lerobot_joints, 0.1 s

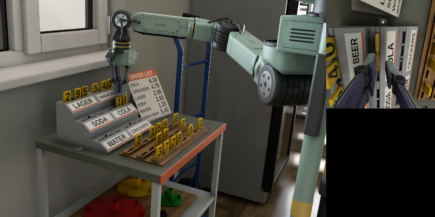R joints 42 104 -89 77 -77 93 -64, 821 -28 147, 0 0 -100, -99 -17 0, 16. Torso joints 619. Base. Camera -98 968 485, 57 -77 -28, -80 -60 5
{"j1.pos": 42.2, "j2.pos": 103.6, "j3.pos": -89.3, "j4.pos": 77.3, "j5.pos": -76.8, "j6.pos": 93.4, "j7.pos": -64.3, "grip.pos": 13, "t1.pos": 619.1, "forward.pos": 0.0, "left.pos": 0.0, "turn_left.pos": 0.0}

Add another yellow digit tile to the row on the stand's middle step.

{"j1.pos": 48.3, "j2.pos": 103.8, "j3.pos": -88.3, "j4.pos": 83.2, "j5.pos": -76.3, "j6.pos": 93.1, "j7.pos": -64.3, "grip.pos": 13, "t1.pos": 619.1, "forward.pos": 0.0, "left.pos": 0.0, "turn_left.pos": 0.0}
